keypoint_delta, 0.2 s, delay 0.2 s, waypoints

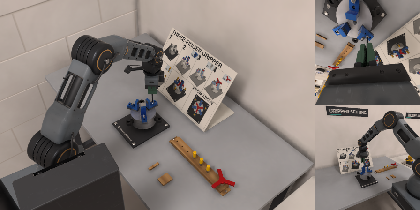R -30 979 1040, 0 100 0, 3 0 100, 4. Base. Camera 1162, -1 72 70, 100 1 0

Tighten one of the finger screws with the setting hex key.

R500499500503500505497500495 B500500500
